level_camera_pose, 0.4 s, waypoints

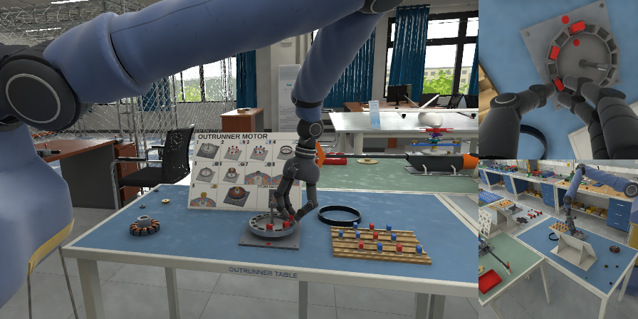R 150 387 911, -18 98 0, -78 -14 61, 6, tips 0 -16 176, 15 17 178, -15 9 176. Base. Camera 441, -1 23 97, 100 4 0
R538597478482598500422486561006t500500500i500500500m500500500 B500500500

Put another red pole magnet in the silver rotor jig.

R538593478482598500422486561014t500497500i500502500m500507502
